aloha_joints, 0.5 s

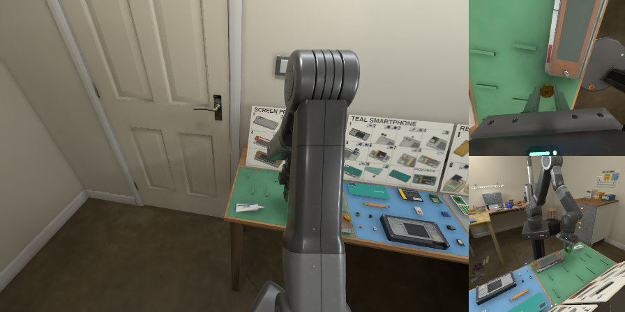R joints -35 44 94 0 42 -93, 481 218 71, 0 0 -100, -78 -63 0, 26. Torso joints 475. Base. Camera -99 53 726, 63 46 -63, 59 -81 0
[-0.616, 0.774, 1.635, 0.001, 0.734, -1.632, 0.24, 0.475, 0.000, 0.000, 0.000]

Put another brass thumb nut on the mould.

[-0.573, 0.740, 1.716, 0.000, 0.687, -2.434, 0.00, 0.475, 0.000, 0.000, 0.000]
